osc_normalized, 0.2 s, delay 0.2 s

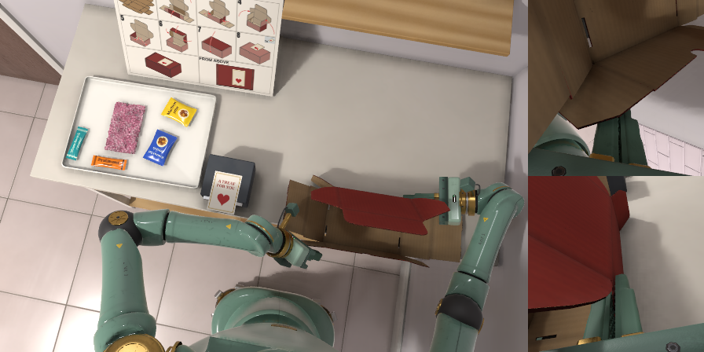R 505 -260 860, -9 93 -36, 100 7 -7, 2. L 329 -52 848, -5 -71 -70, -41 -63 66, 0. Base. Camera 273 61 1923, 21 5 -98, 18 -98 -1

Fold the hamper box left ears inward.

[0.000, 0.006, -0.003, 0.000, 0.000, 0.000, 1.00, -0.115, 0.083, 0.011, 0.020, -0.271, -0.187, 0.91, 0.000, 0.000, 0.000]
